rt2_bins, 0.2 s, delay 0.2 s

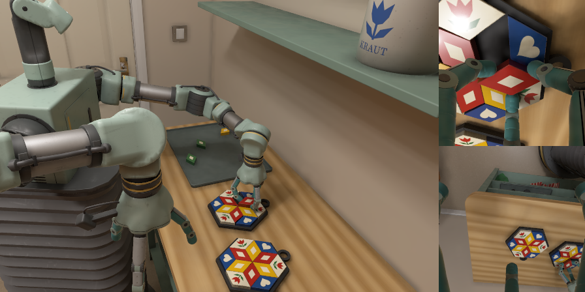R 355 -373 284, 0 0 -100, 0 100 0, 142, tips 0 -82 147, 71 41 147, -71 41 147. L 580 79 38, 0 0 -100, 64 77 0, 42, tips 0 29 146, 25 -14 146, -26 -14 146. Base. Camera 468 -773 749, 0 86 -51, 100 2 4

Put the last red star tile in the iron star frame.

0 128 128 128 128 128 128 0 128 128 128 128 128 128 128 128 128 128 128 128 128 128 128 174 128 131 128 130 126 128 124 126 128 128 128 128
